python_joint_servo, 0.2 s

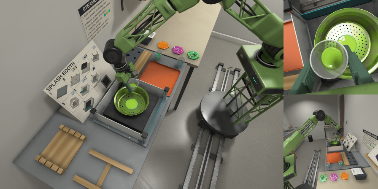R joints -8 53 79 15 69 29, 919 182 193, -36 20 -91, 48 88 0, 53. Torso joints 728. Base. Camera 916 703 938, -4 -53 -84, -100 5 2
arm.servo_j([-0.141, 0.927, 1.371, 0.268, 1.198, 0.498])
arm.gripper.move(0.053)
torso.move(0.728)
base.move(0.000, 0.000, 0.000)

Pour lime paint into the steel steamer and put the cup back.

arm.servo_j([-0.101, 0.884, 1.471, 0.262, 1.168, 0.450])
arm.gripper.move(0.044)
